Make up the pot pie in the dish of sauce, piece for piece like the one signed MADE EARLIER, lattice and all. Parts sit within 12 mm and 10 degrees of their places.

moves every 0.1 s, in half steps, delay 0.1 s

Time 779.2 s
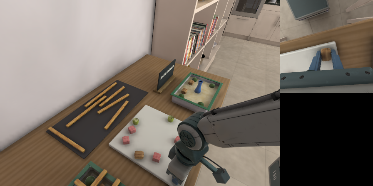C539 R539627305500600500432500427025e579503262

hold
hold
R500500500500500500497
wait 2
R501476502e517490492
R505452509500504500500e530480492
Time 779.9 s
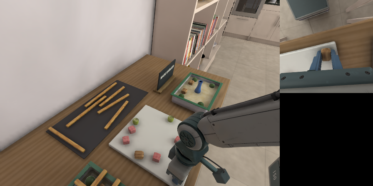C539 R539626305500600500432500427023e580502261

R517448532501516502500e529478505
R531462560500526500500e519482521
R541476577500534500500e505492529
R545486584500536500500e494498532
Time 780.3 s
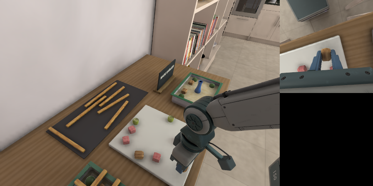C539 R543617313500600500423500436022e585499264

R545492584500538500500
R545494584500538500500
R545494584500538500500
R545494584500538500500
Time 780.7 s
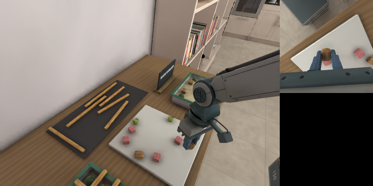C539 R553615331500600500408500460022e582499273

R545494584500536500500e478514540
R545492584500536500500
R546492583502538499500
R545492584502538499500
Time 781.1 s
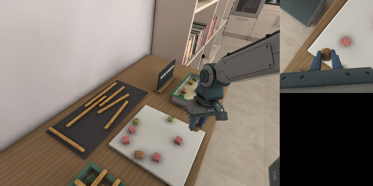C539 R563614349500600500401500487022e578502282

R545494584500538500500
R545494584500538500500e478524557
R546496583500536500500e478528557
R545496581500536500500e481530560
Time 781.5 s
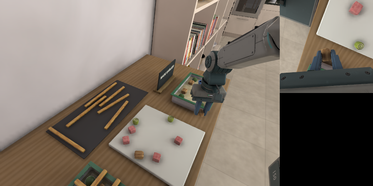C539 R573612367500600499401500515022e574507295

R546496583500538500500
R545498584502538499500
R543498583502536499500
R541500577501534502500
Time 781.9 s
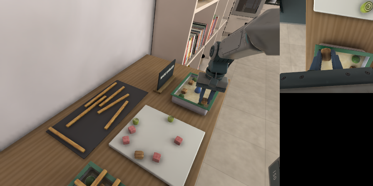C539 R582612384500600500409500542022e572514309

R535510562501528502500
R525520546500520500500e494534545
R511516524500510500500
hold
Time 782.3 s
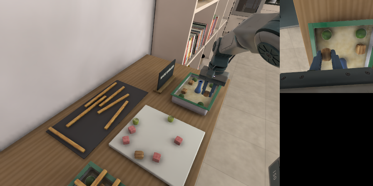C539 R589614396500600499418500558022e571520319

hold
hold
R502520499
R503536498
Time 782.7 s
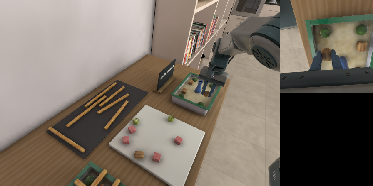C539 R589614397500600500419500558022e571520319

R502538499
R500528500
R500518500
R500508500500502500506
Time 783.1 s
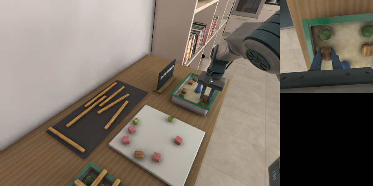C539 R589622396500600500419500558022e570522321

hold
hold
hold
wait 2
R500474500
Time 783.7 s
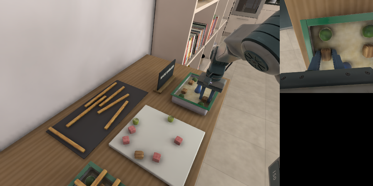C539 R589622396500600500419500559028e570523321

R496450495500498500500
R476444475500494500500e497472457
R450454455500490500514
R430476438500486500500
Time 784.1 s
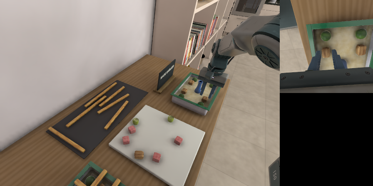C539 R584612392500600500417500555031e570517313

R422496429500484500500
R419506424499484498500e481492426
R416506423500482500500e482496428
R416506423500482500500
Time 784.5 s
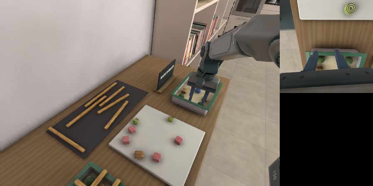C539 R567612376500600500411500545042e567514298

R417506425500484500500
R417508425500484500500
R417508425500482500500
R417506425500482500500e491508442
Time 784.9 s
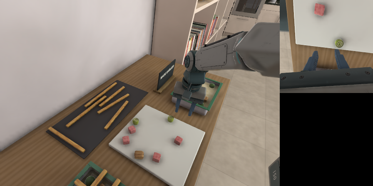C539 R549614360500600500406500533042e565514284

R417506425500484500500e489512443
R416506423498484501500e493512448
R419506424498482501500e493512452
R419506424500482500500
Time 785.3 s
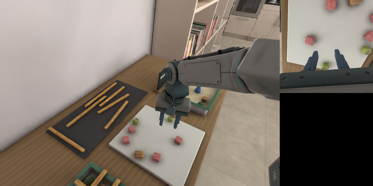C539 R531615344500600500402500521042e563516273

R417508425500484500500
R418508427500484500500
R424508430498484501500
R439516444498486501500e488526474
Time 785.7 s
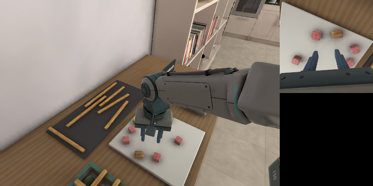C539 R512617327500600500400500508042e561520265

R457524460498490501500
R479518479500496500500
hold
hold
